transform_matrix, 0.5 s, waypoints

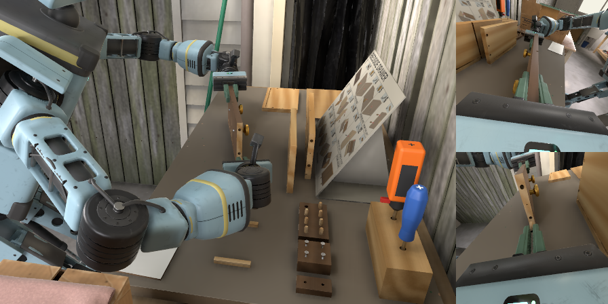R 530 -168 70, 12 96 -25, 99 -13 0, 6. L 568 125 137, -13 -96 -26, -99 14 0, 15. Base. Camera 315 -1011 551, 18 87 -46, 98 -21 0
right matrix: 0.031 0.992 0.123 0.530 0.246 -0.127 0.961 -0.168 0.969 0.000 -0.248 0.070; gripper: 0.006
left matrix: -0.031 -0.991 -0.132 0.568 -0.263 0.135 -0.955 0.125 0.964 0.005 -0.265 0.137; gripper: 0.015
base: 0.000 0.000 0.000

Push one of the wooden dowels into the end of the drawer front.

right matrix: 0.029 0.992 0.122 0.530 0.241 -0.125 0.962 -0.157 0.970 0.001 -0.243 0.067; gripper: 0.000
left matrix: -0.031 -0.991 -0.132 0.568 -0.258 0.135 -0.957 0.125 0.966 0.004 -0.260 0.138; gripper: 0.000
